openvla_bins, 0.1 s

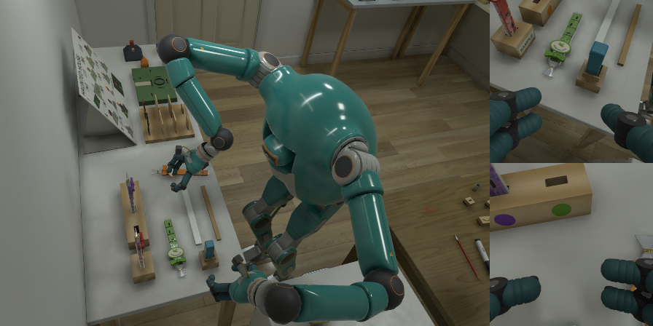R -245 56 1236, -74 55 38, -19 -72 67, 42, tips 0 -30 129, 12 29 130, -12 29 131. L -47 278 921, -51 3 86, 78 -40 48, 47, tips 0 33 145, 12 -32 147, -12 -32 146. Base. Camera 1040, 11 -67 -74

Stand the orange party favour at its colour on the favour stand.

133 122 135 131 143 118 86 128 128 128 128 128 128 128 128 128 128 128 128 128 128 128 96 128 128 128 128 128 128 128 128 128 128 128 128
